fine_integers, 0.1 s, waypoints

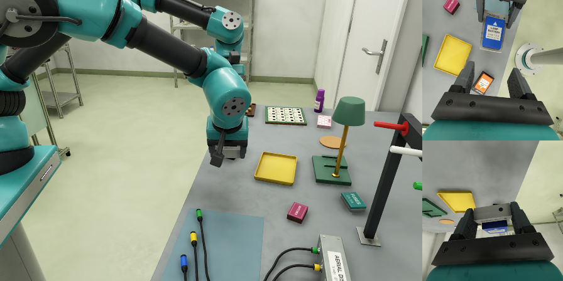R 717 -38 134, 6 38 -92, -99 14 -1, 65. L 731 109 208, -7 -57 -82, -99 13 0, 66. Camera 642 -685 513, 4 88 -48, 100 -6 -2
71656,-3838,13433,-18442,21242,3676,6464,73094,10921,20779,17265,-19765,5545,6572

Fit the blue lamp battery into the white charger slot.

77940,-1429,11892,-16947,21981,3597,5482,73051,10814,20781,17249,-19761,5562,6572
